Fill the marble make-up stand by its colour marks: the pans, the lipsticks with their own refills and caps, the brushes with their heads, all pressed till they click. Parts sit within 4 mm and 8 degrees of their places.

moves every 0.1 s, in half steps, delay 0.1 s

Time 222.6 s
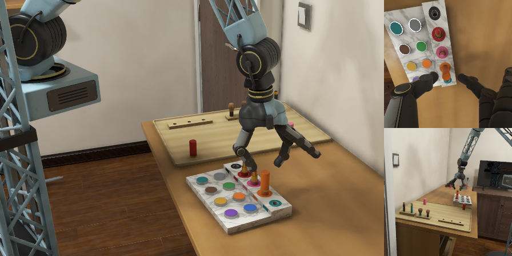C524 R541641519508600502598492518045t500465676i530624657m500533678r470624657e479475544

R540492605500474500500
R540496605500474500500t500504500m500496500
R541500607500474500500t500501500m500500501e515510561
R541502607500474500500t500506498i500498501m500491498r500498501
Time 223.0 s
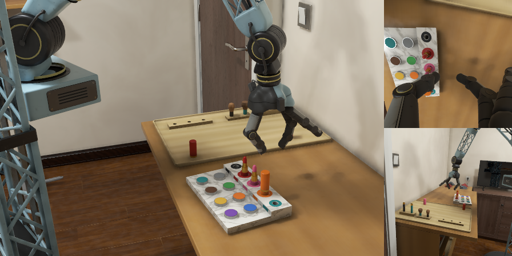C524 R549639540507600503593492535037t500469676i530624657m500530678r470624657e480475555

R541502607500474500500t500501500i500500499m500499500r500500499
R540504605501474498500t500502500i500501499m500497499r500501499
R539506606501474498500t500499501m500502501
R541506607501474498500
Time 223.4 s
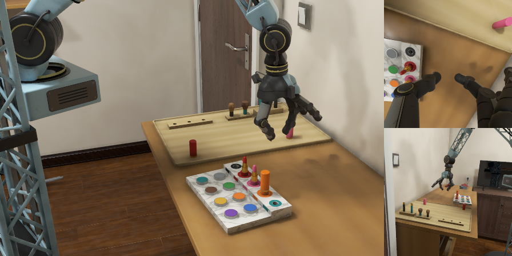C524 R557639562506600505585492552031t500472675i530624657m500526677r470624657e483478566

R541506607500474500500
R539510606500474500500
R539512606501474498500
R539516603501474498500
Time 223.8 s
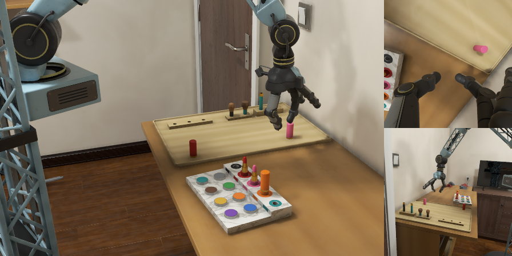C524 R566641584505600506574492567033t500471676i530625657m500527678r470625657e487484576

R539518599501476498500
R533522590501478498500
R527522574501482498500
R520522549501488498500
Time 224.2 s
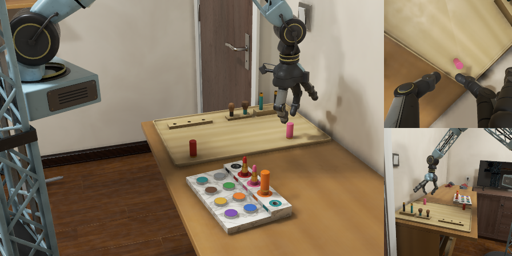C524 R573644604504600507561492579033t500471676i530625657m500527678r470625657e492492584

R511520529501494498500
R505516513
R501508506
R500502500500500500500
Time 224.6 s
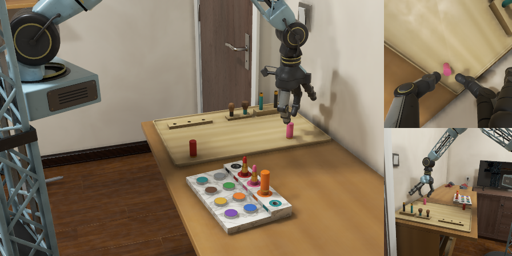C524 R576649611505600507557492582033t500471676i530625657m500527678r470625657e494497588

hold
R500500500
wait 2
R499506502
R497516501501498498500
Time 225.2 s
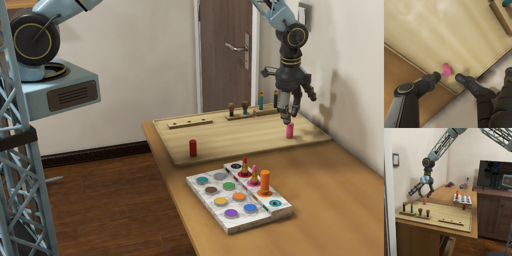C524 R576649611505600507557492582033t500471676i530625657m500527678r470625657e495497588

R497530501
R501538498t500502500m500499500
R501534498t500505500m500495500
R500524500t500508500m500492500
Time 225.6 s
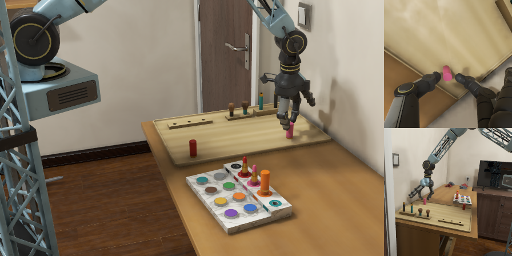C524 R576655612505600508556491583031t500472676i530625657m500527678r470625657e497500588

Rt500505500m500490500
R500504500t500505500m500495500
Rt500501500m500499500
Rt500513495i500496503m500481492r500496503
Rt500525488i500493506m500463480r500493506
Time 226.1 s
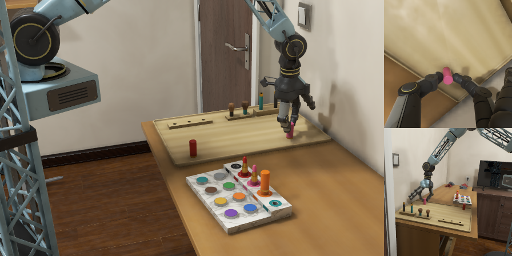C524 R576657612505600508556491583020t500477676i530625657m500520678r470625657e498502588

Rt500532483i500493506m500454471r500493506
R500498500t500531484i500492506m500456473r500492506
R500490500t500532484i500492506m500453471r500492506
R498480499i500492506m500453470r500492506
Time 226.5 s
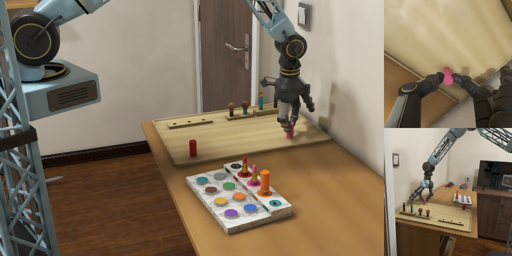C524 R576657611505600508556491582015t500480675i530617663m500518677r470617663e498502588

R493464488t500532483i500492505r500492505
R488452475i500492505r500492505
R479444452i500492505m500452470r500492505
R467446432499502502500i500492505r500492505
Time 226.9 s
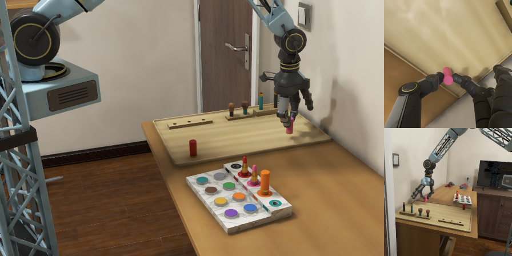C524 R575651609505600508556491582015t500480675i530607670m500518677r470607670e495497586

R459452414
R453460405e466444450
R451468402
R451472402499502502500
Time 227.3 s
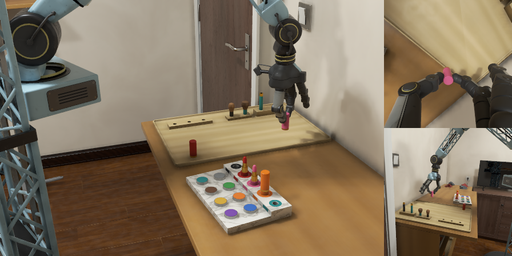C524 R567641593505600507556491582015t500480675i530599675m500518677r470599675e488485576

R450476399
R451478397
R450482396500502500500
R450484399
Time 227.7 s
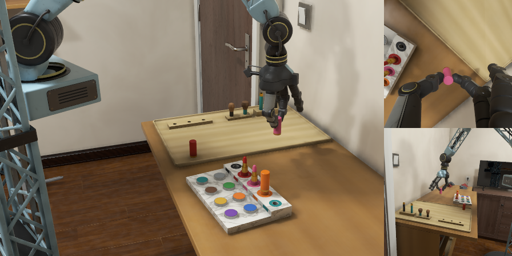C524 R557636573505600507557491582015t500480675i530599675m500518677r470599675e482476564

R450486399
R450490399499502502500
R451492397
R451496402
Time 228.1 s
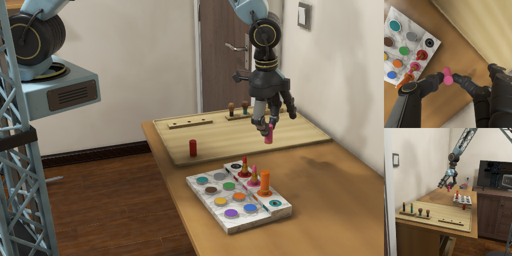C524 R547633552506600507558491581015t500480675i530599675m500518677r470599675e475471551

R456498412
R463502427499502502500
R474508446
R483508464
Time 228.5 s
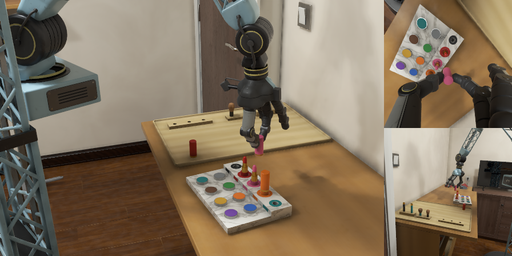C524 R538633534506600507559491580015t500480675i530599675m500518677r470599675e470468540

R491508482
R496504492
hold
R500500500
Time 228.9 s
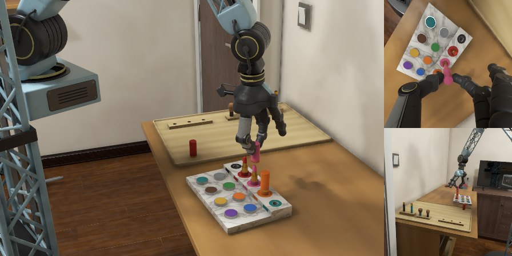C524 R535634529505600507559491580015t500480675i530599675m500518677r470599675e470469537

hold
hold
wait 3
R498508499
R497516498501500498500
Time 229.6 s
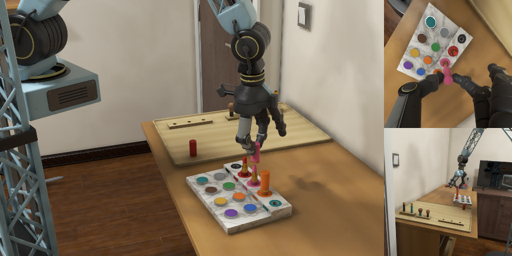C524 R535634529505600507559492580015t500480675i530599675m500518677r470599675e470469537

R498526499
R498532499
R497538498505500496500
R496538495509500494500
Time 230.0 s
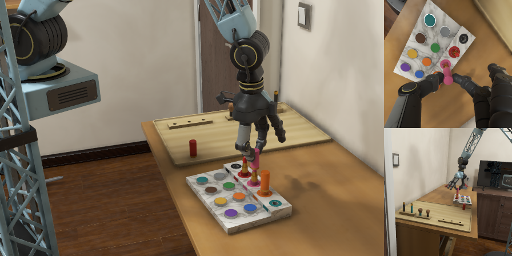C524 R535640528506600507559491580015t500480675i530599675m500518677r470599675e473471535

R496526492
R497514498
R501506506
R503502507
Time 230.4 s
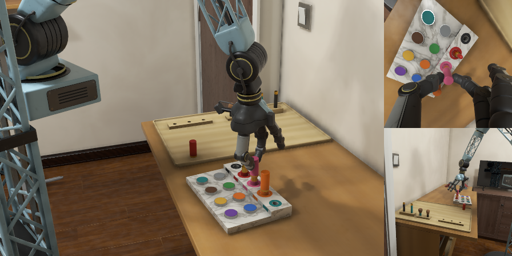C524 R535645528508599511559486580015t500480674i530599675m500518677r470599675e474475528

R507502507
R506500509499500502500
R502500504496500502500
R500502500496500502500
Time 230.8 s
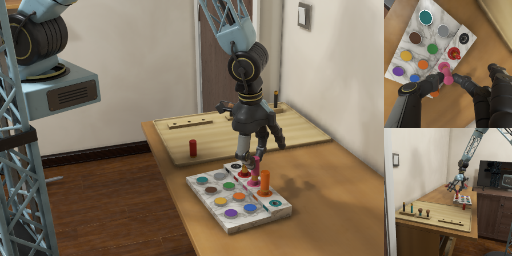C524 R535645529508599510559487580015t500480674i530599675m500518677r470599675e475475530

R498504499496500502500e509502523
R498504496496500502500
R498502499
R498500499499500502500
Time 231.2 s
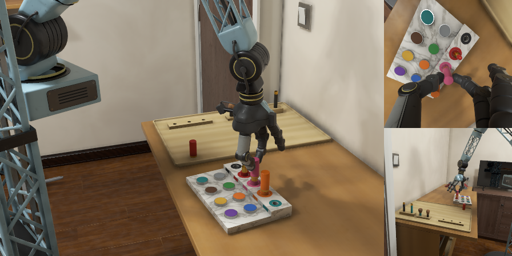C524 R535646529506600508559490580015t500480674i530599675m500518677r470599675e477476534

hold
hold
R499508502
R500518500
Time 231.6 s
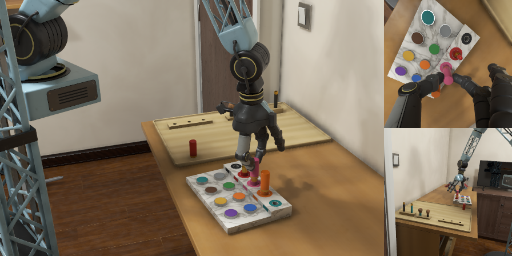C524 R535646528505600508559491580015t500480674i530599675m500518677r470599675e477476534

R498524499501500498500
R498526499504500498500
R497526498505500496500t500531485m500452469
R497532498
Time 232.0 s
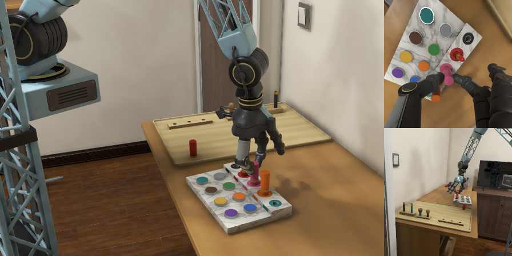C524 R535649528507599509559489580015t500481674i530599675m500519677r470599675e478478532

R497532501503500499500
hold
hold
hold
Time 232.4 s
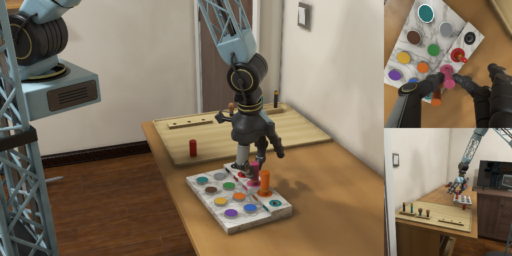C524 R535652528508599510559487580015t500481674i530599675m500519677r470599675e479480528

R501508503499500502500t500528486m500455474
R502502504496500502500t500513495m500478491
R502502504495500504500t500499500m500499500
R502500504m500499500
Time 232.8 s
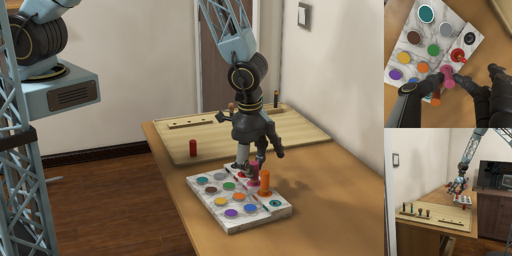C524 R535652528507599509559489580016t500480674i530599675m500520677r470599675e479479530

Rm500500499
Rt500500499m500500499
Rt500499500m500501500
Rt500494500i500505497m500505500r500505497
Rt500487502i500514491m500510501r500514491
